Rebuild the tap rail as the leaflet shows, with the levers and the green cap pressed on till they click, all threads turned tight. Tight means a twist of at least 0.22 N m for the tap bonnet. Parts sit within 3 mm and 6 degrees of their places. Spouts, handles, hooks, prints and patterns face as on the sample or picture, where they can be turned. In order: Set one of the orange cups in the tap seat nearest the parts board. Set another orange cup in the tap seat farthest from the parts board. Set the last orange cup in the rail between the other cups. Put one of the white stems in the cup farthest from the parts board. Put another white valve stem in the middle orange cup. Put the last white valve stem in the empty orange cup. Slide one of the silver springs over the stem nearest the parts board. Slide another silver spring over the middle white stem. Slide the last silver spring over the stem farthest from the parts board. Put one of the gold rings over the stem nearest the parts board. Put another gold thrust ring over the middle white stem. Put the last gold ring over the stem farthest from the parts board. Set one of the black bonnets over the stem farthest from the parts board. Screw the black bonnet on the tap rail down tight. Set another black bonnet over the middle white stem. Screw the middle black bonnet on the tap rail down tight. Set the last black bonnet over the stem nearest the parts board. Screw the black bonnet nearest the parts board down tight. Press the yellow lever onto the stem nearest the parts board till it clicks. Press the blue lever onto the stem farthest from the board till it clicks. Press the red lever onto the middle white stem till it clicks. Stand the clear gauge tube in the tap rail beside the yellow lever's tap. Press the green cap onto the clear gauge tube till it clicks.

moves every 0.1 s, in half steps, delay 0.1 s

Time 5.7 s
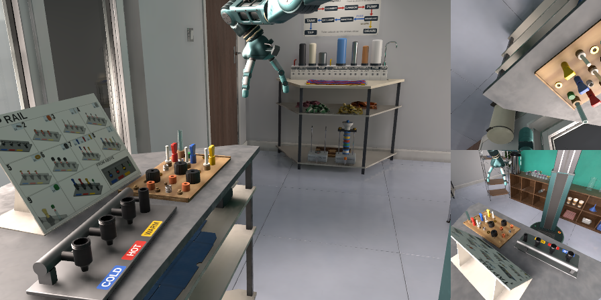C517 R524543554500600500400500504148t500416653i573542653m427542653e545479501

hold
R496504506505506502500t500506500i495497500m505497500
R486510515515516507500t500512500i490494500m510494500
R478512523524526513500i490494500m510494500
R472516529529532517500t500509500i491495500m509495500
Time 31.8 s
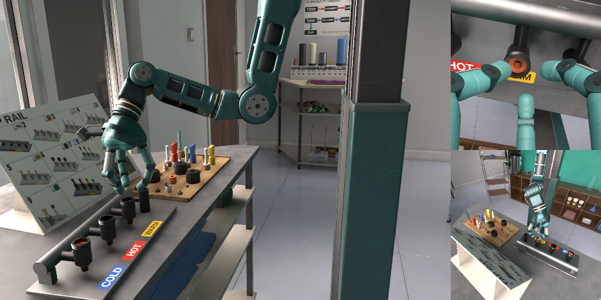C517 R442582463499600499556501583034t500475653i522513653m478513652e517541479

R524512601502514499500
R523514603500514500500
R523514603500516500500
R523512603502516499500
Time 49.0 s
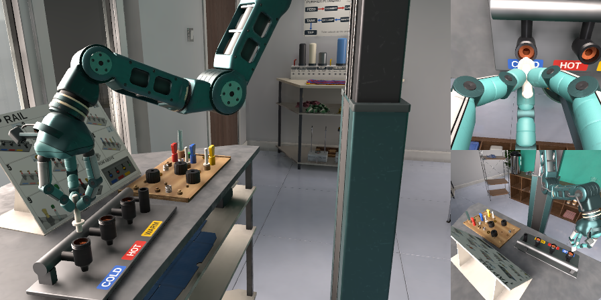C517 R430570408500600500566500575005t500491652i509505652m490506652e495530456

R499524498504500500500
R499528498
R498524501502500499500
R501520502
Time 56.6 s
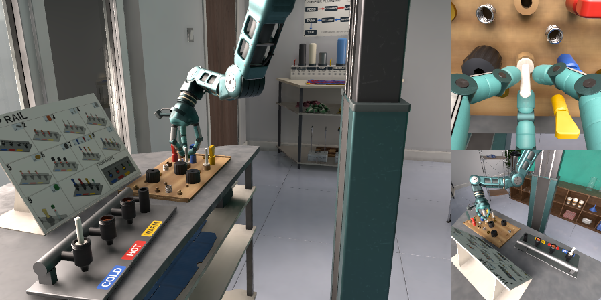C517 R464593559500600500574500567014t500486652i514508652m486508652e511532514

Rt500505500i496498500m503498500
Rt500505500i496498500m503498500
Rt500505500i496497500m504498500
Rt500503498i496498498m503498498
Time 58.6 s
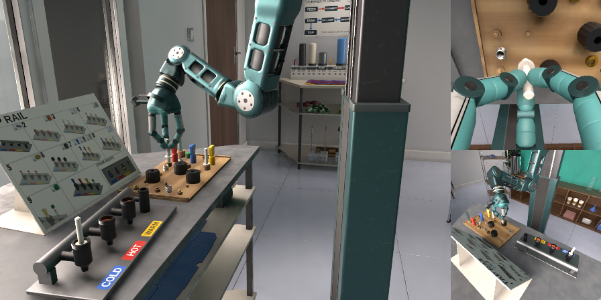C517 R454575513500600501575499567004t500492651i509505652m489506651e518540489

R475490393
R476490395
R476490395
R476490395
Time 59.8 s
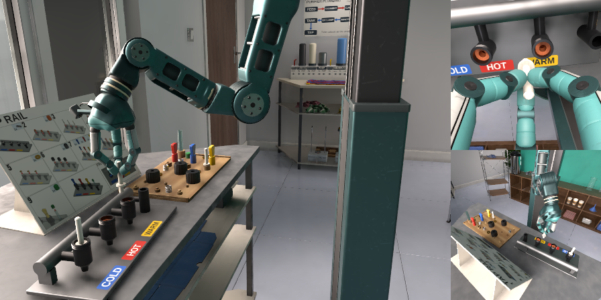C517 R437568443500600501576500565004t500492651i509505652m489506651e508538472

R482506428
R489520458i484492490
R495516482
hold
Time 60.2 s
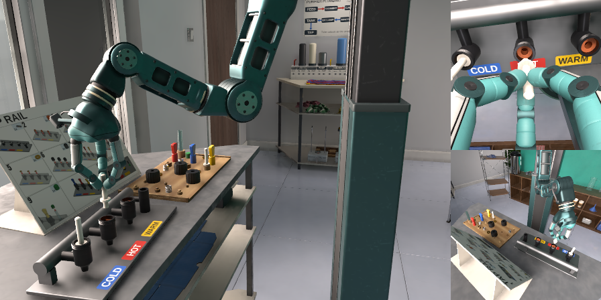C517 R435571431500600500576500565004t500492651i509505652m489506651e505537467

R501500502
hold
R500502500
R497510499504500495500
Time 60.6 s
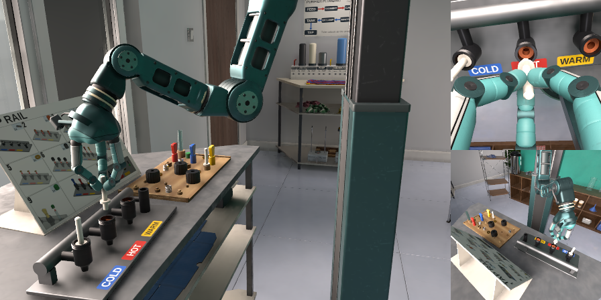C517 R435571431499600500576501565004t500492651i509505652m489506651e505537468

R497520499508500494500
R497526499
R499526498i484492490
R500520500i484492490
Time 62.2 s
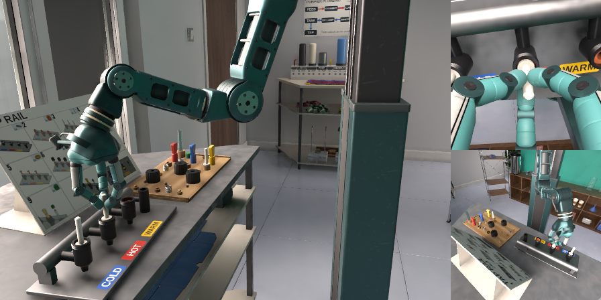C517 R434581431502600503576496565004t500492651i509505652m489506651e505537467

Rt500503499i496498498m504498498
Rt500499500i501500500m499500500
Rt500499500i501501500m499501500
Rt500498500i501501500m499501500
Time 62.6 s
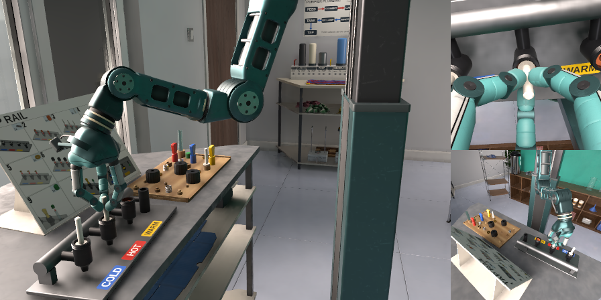C517 R434581431502600503576496565008t500490652i511506652m488507652e505537467

Rt500498500i502501500m498501500
Rt500492500i505503500m495503500
Rt500492500i505503500m494503500
Rm496502500
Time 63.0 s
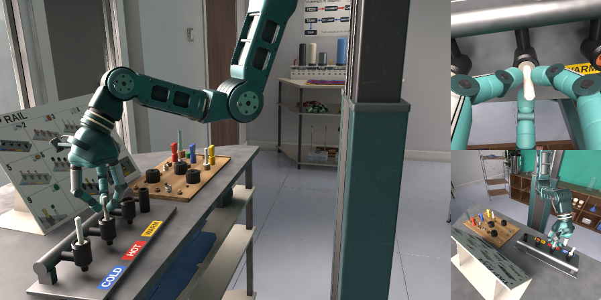C517 R434582431502600503576496565018t500484652i515508652m484509652e505537467

Rm499500501
R500496500
R500476500t500499501
R502454504
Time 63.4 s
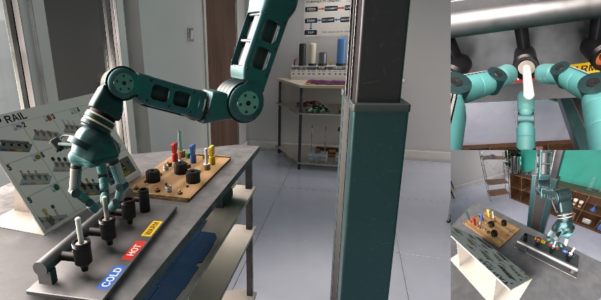C517 R434579431502600503576496565022t500481652i516510652m483510653e505537467

R508440523500502500500
R518438547
R529464575500504500500
R536494594500504500500
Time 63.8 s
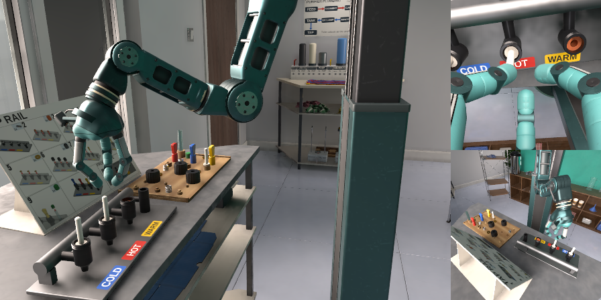C517 R438568441501600503577497563022t500481653i517510652m483510653e507538471

R540510601500504500500
R538512602500504500500
R538514602500504500500
R537514600500504500500
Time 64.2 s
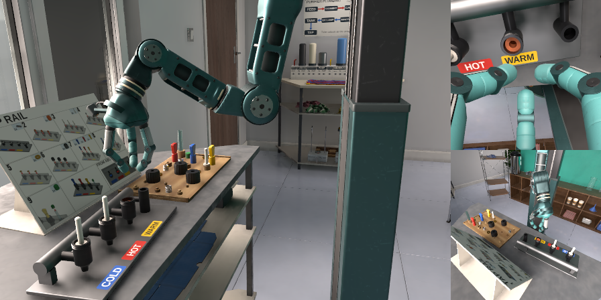C517 R447570463501600502579498561022t500481653i517510652m483510653e519541478

R539514599
R539514599502504499500
R538514602500504500500
R538514602500504500500
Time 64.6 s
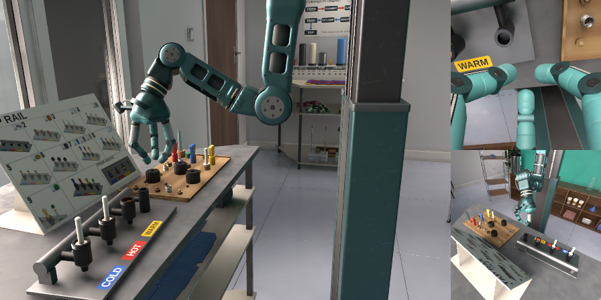C517 R455573485501600501581499559022t500481653i517510652m483510653e528542480

R537512600502504499500
R537512600502504499500
R538514602500504500500
R538514602500504500500
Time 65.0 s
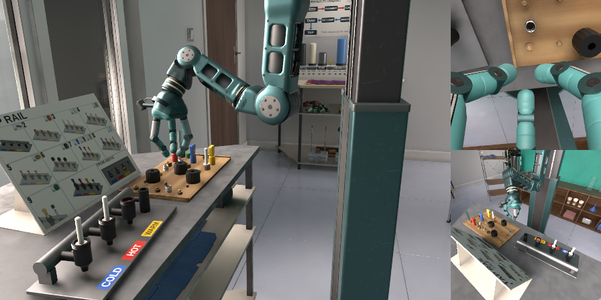C517 R464576508500600501583500556022t500481653i517510652m483510653e529542482

R538514602502504499500
R538512602502504499500
R538512602500504500500
R538512602499504498500
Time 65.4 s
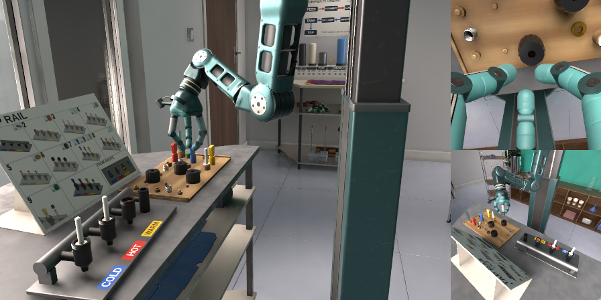C517 R472579530500600500584500554022t500481653i517510652m483510653e525541489

R536512599501504497500
R535512592502504499500
R529510575500504500500
R521506552
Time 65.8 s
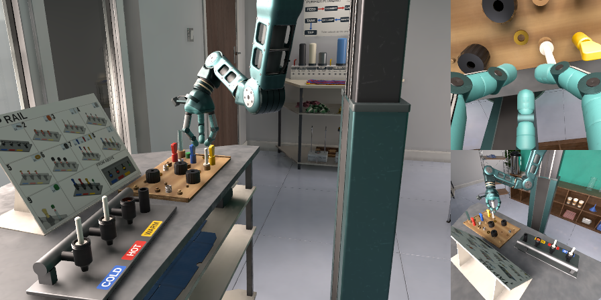C517 R480582550500600499586501551022t500481653i517510652m483510653e522539501

R510502527
hold
hold
hold
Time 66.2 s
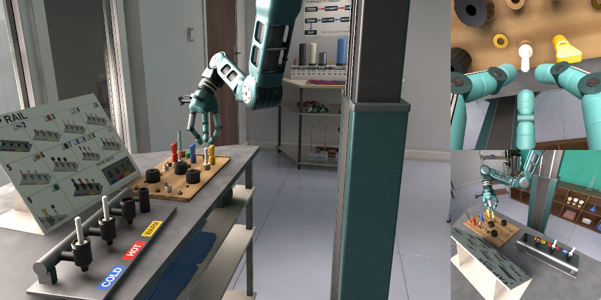C517 R481582553500600499586500551022t500481653i517510652m483510653e522538503

hold
R500512500
R500526500
R500538500
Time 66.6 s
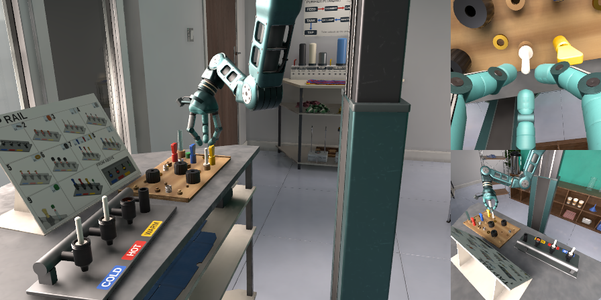C517 R481585553500600500586500551022t500481653i517510652m483510653e522538503

R500542500
R499536498
R499526498
hold
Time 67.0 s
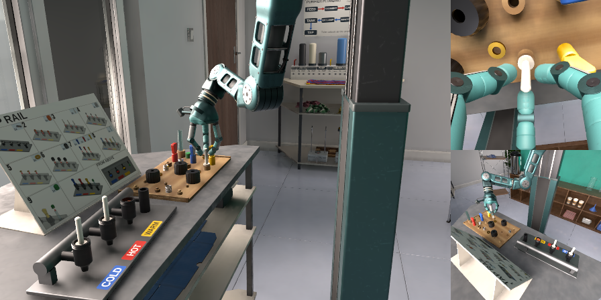C517 R481593553500600500586500551022t500481653i517510652m483510653e522538502

hold
R500500500
Rt500506500i496498501m504497500
hold
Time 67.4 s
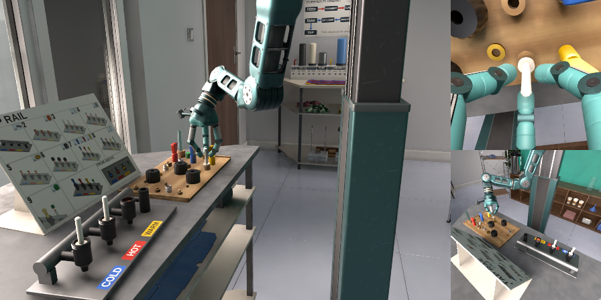C517 R481593553500600500586500551021t500482653i516509652m484509653e522538502

Rt500506500i496498500m505497500
Rt500506500i495497500m505497500
Rt500506500i495497500m505497500
Rt500506500i495497500m505497500
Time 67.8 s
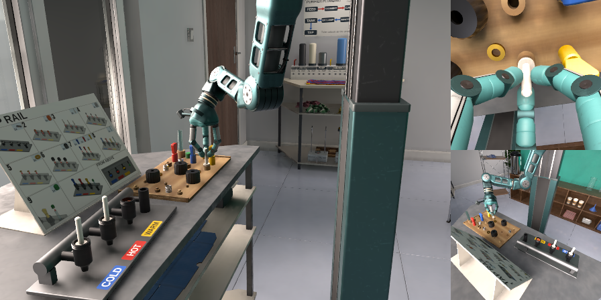C517 R481593553500600500586500551008t500489653i511507653m489506653e522538502

Rt500503498i496498498m503498498
Rt500507495i490494493m510494493
Rt500512492i484491489m515491489
Rt500514493i483490489m517490489
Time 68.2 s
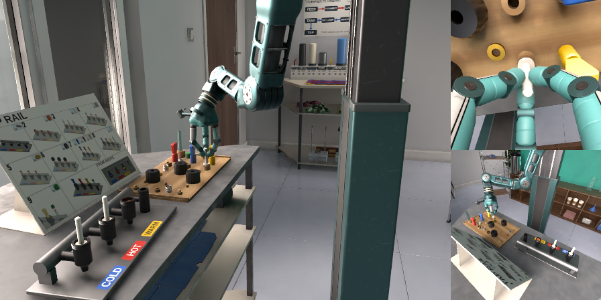C517 R481593553500600500586500551005t500491652i510506652m490506652e522538502

R500488500
R502466499t500512494m516491490
R493452483t500512493
R479450452500502500500
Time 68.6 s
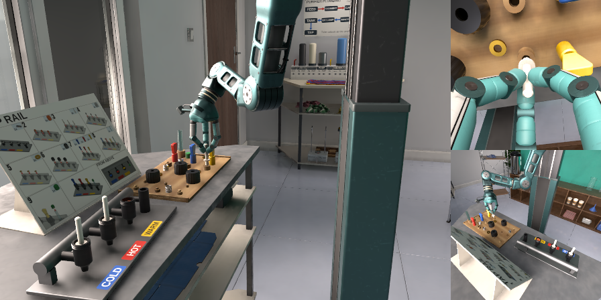C517 R480587552500600500586500551004t500491652i510506652m490505652e522539501

R469458424
R463472409
R459482402
R458484400
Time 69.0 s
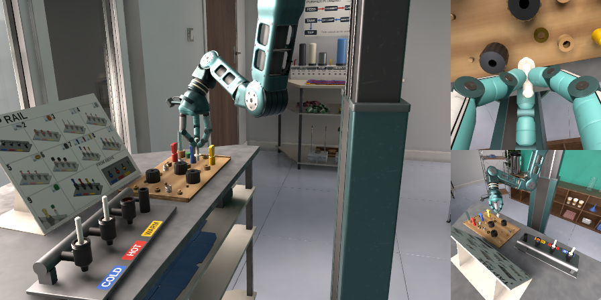C517 R472580533500600500586499550004t500491652i510506652m490505652e524541490

R461484401
R460484403
R458484400498502501500
R458484400
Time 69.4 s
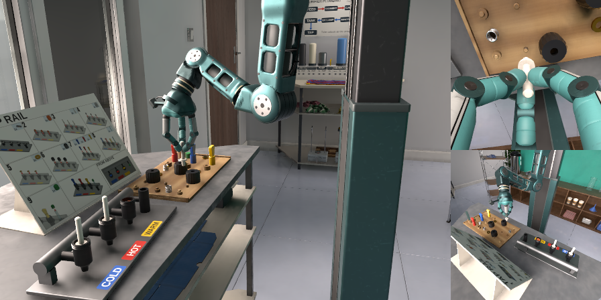C517 R463576511501600500587499550004t500491652i510506652m490505652e528542483

R459484402
R460484403
R459484402
R458484400
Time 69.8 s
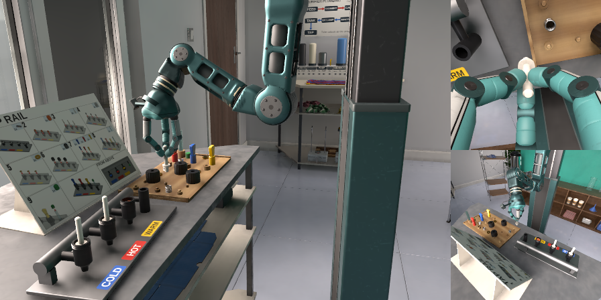C517 R455573489501600500587499550004t500491652i510506652m490505652e527542481

R458484400501502502500
R459484402
R459484402498500501500
R460484403
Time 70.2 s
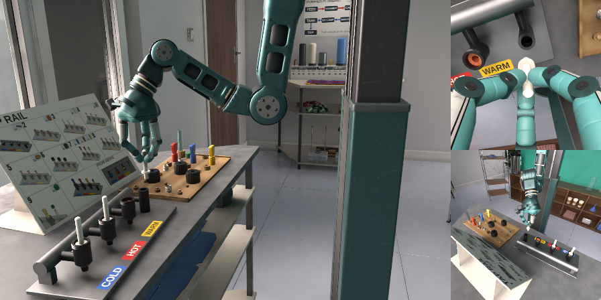C517 R446569468500600501587499549004t500491652i510506652m490505652e520541479

R467494420
R479512448
R490518472498502501500
R497510490
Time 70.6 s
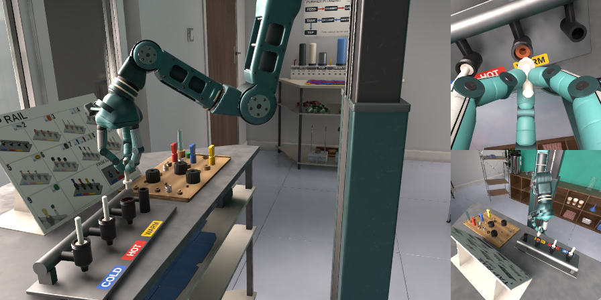C517 R440570455500600500587500548004t500491652i510506652m490505652e514540476

hold
hold
hold
R499510498502500499500
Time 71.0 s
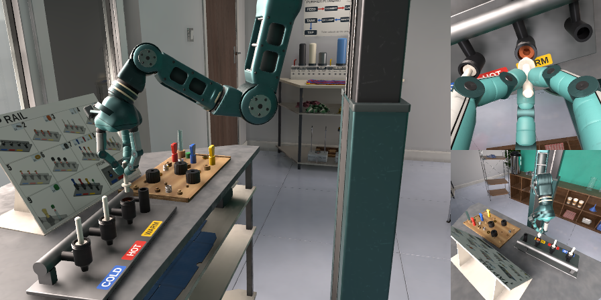C517 R440571455500600500588500548004t500491652i510506652m490505652e515540476

R499520498506500499500
R500524500
R500524500
R500520500i483491489
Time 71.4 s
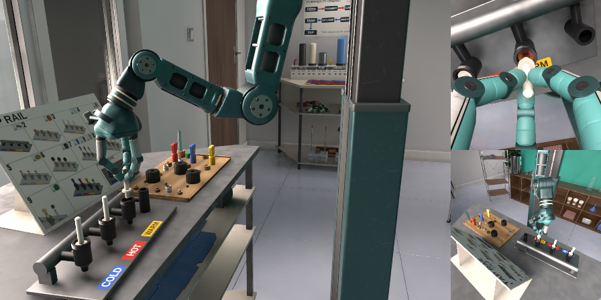C517 R440576454500600503588498548004t500491652i510506652m490505652e516540475

R501514502
R500510500
R500510500
hold
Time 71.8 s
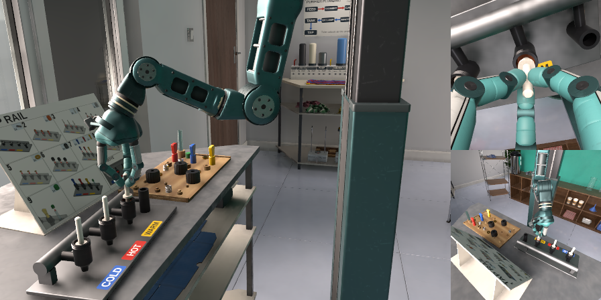C517 R440578454500600503588498548004t500491652i510506652m490505652e517541476

R500502500
Ri483492489m516492490
Ri483492489m516492490
R500500500i483492489m516492490
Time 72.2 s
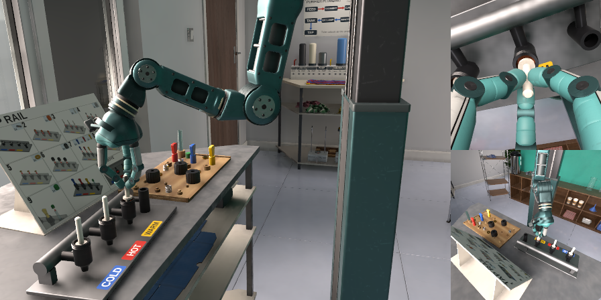C517 R440579454500600503588498548004t500491652i510506652m490506652e517541476

R500506500i483492490m517492490
R500512500i483492490m517492490
R500512500i483492490m517492490
R500510500t500509496i487494493m513494493
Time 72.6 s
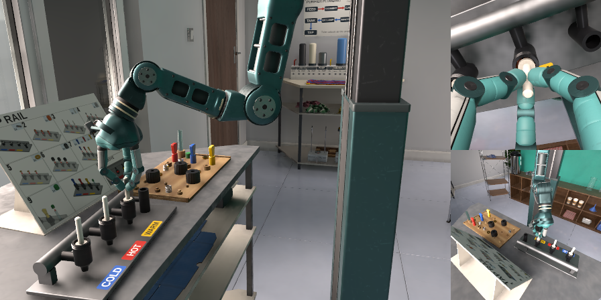C517 R440581454500600503588498548004t500491652i510506652m490505652e517541476

Rt500503499i495498498m504498498
Rt500499500i501500500m499500500
Rt500499500m499501500
Rt500498499i501501499m499501499
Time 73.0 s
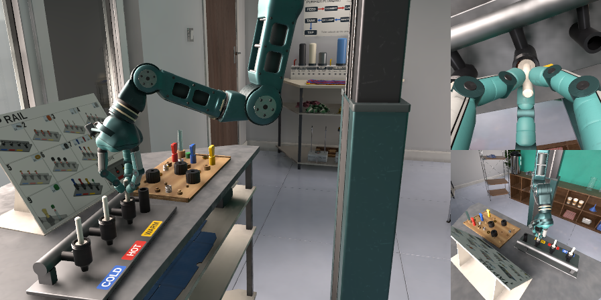C517 R440581454500600503588498548008t500490653i511507653m489506653e517541476

Rt500498499i502501499m498501499
Rt500493500i505503500m495503500
Rt500492500i506504500m494504500
Ri504502501m496502501
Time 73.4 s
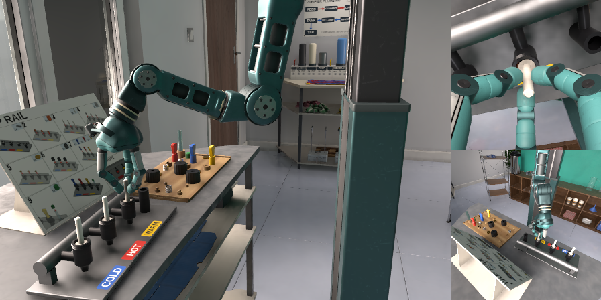C517 R440581454500600503588498548018t500484652i515509652m485509652e517541476

Rt500497500
R500496500t500497500i502501500m498501500
R500480500t500496500i503502500m497502500
R499460503500498500500
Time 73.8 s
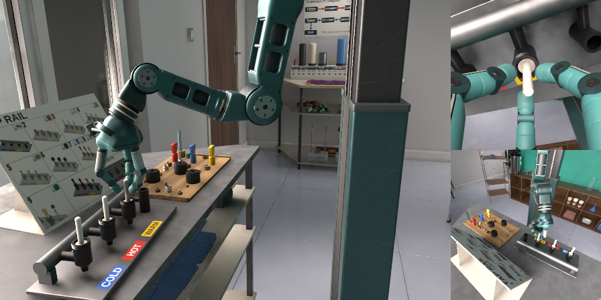C517 R440580454500600503588498548025t500479652i518510652m482510652e517541476

R503440514500490500500i502501500
R509436529499482498500
R516470555499476498500
R521512579500474500500
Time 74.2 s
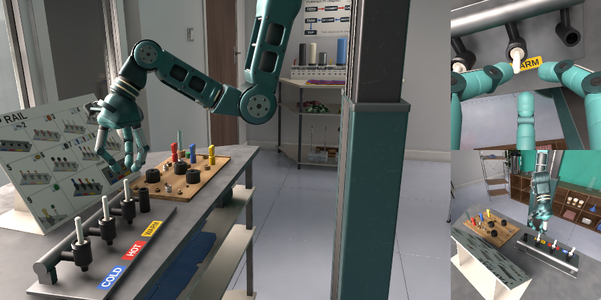C517 R442569461500600502581498558029t500477652i520511653m480511652e515540477

R525538586499474498500
R526548584499472498500
R525554582500472500500
R523552583500472500500
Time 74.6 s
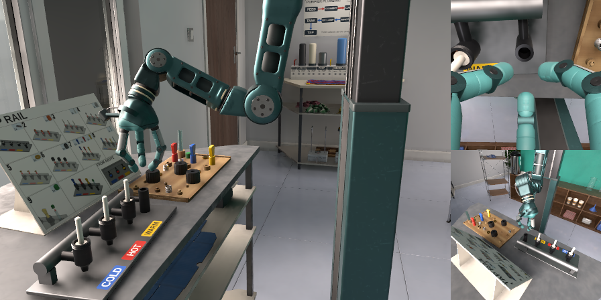C517 R448579480500600501567499574029t500477652i520511653m480511652e521541481

R523552583500472500500
R521550582500472500500
R521548579500474500500
R521546575500474500500
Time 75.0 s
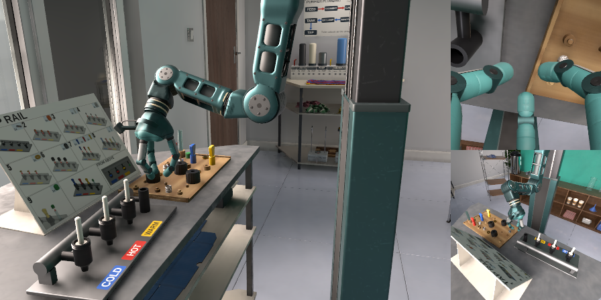C517 R453590498500600500551500586029t500477652i520511653m480511652e521541485

R517536559500480500500
R511524542500486500500
R506512520
R501504506502498499500
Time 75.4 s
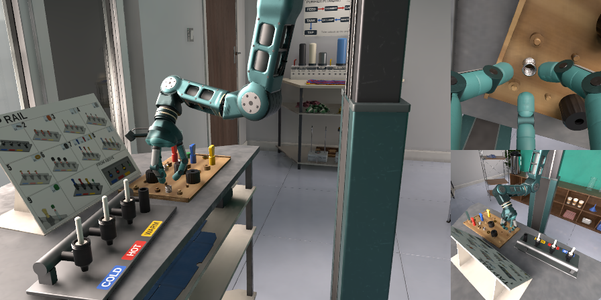C517 R456596507500600499541501591029t500477652i520511653m480511652e519541488

R500500500
hold
hold
R500508500
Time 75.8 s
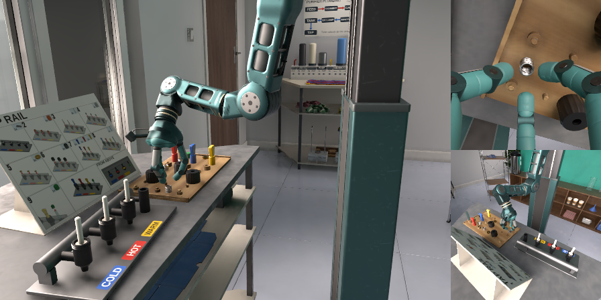C517 R456596507500600500541500591029t500477652i520511653m480511652e518541488

R501518502
R501526502
R500528500
R500524500
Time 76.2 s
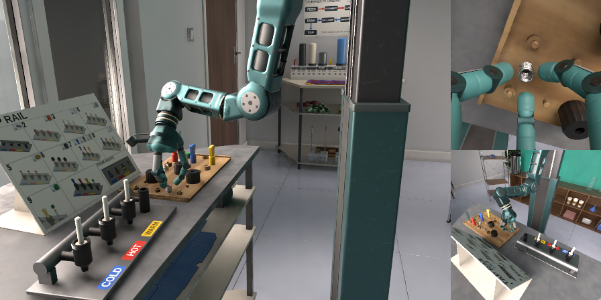C517 R456601507500600500541500591029t500477652i520511653m480511652e518541488

R500516500
R498508501
hold
hold
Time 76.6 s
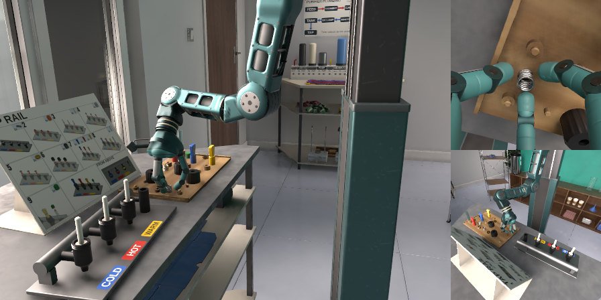C517 R455603507500600500541500591029t500477652i520511653m480511652e518540488

Rt500502500i497499500m502499500
Rt500504500i496497500m504497500
hold
Rt500504500i495497500m504497500
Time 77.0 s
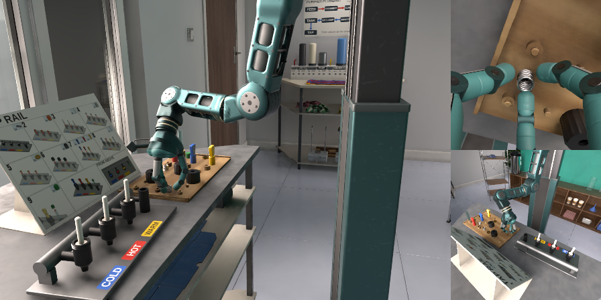C517 R455603507500600500541500591023t500480652i517510653m483510653e518540488

Rt500504500i495497500m505497500
Rt500504500i495497500
Rt500504501i495497500m505497500
Rt500501500i498499499m502499499
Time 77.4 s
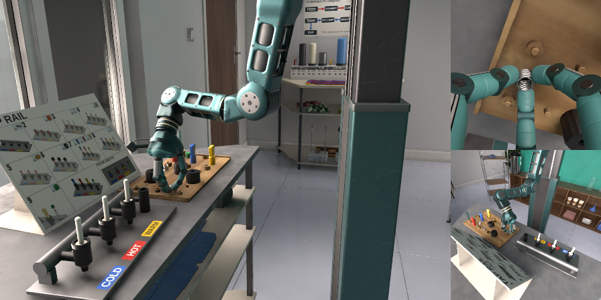C517 R455603507500600500541500591015t500484653i513508653m486508653e518540488

Rt500504498i494496496m507496496
Rt500507495i489494493m511494493
R500498500t500508495i488493493m512493493
R502478499i489494494
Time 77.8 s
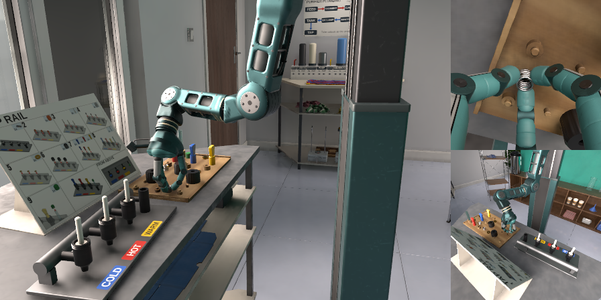C517 R455603507500600500541500591013t500485651i512507652m487507652e518540488

R499456494t500507497
R490442469
R482438440
R476442420
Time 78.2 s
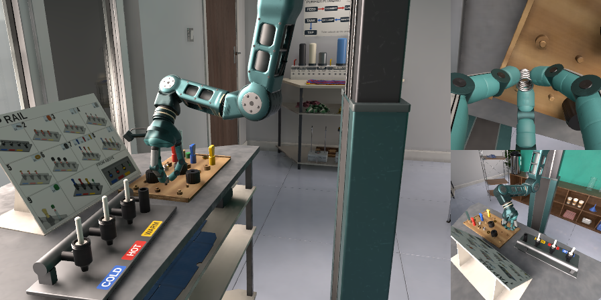C517 R454591501500600500541500591013t500485652i512507652m487507652e519541486

R473448410
R474450408500502500500
R475450409
R475450409
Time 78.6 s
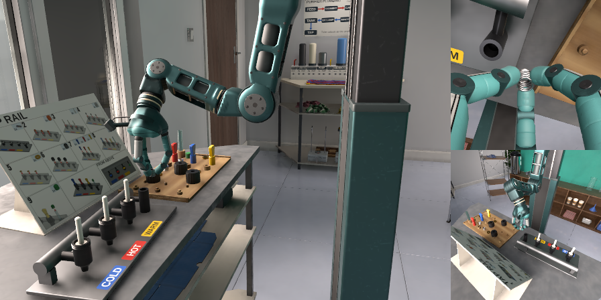C517 R448580481500600501542499591013t500485652i512507652m487507652e517541483

R472452408
R472452408497502499500
R475454414
R481464433
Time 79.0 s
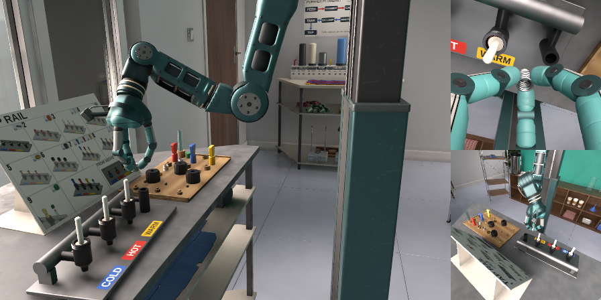C517 R442569461500600501542499591013t500485652i512507652m487507652e509539479

R487476455
R494486476
hold
hold
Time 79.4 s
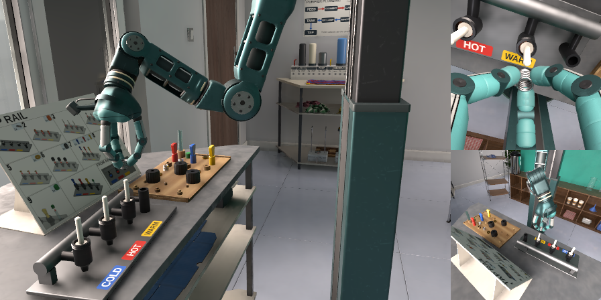C517 R440566454500600500542500591013t500485652i512507652m487507652e506538476

hold
hold
R499514503497500504500
R500526504497500506500
